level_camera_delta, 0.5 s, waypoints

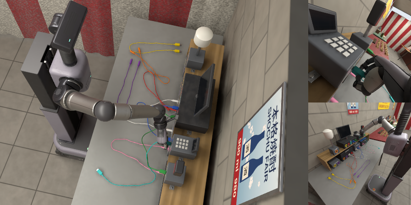R 182 1592 504, 35 93 -10, -15 -5 -99, 4, tips 11 29 90, 15 53 93, 5 38 53, -9 36 47. Base. Camera 1816, 6 91 42, 100 -7 0

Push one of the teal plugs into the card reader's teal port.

R506501501495499502496t508525481i507472477m500500500r500500500 B500500500
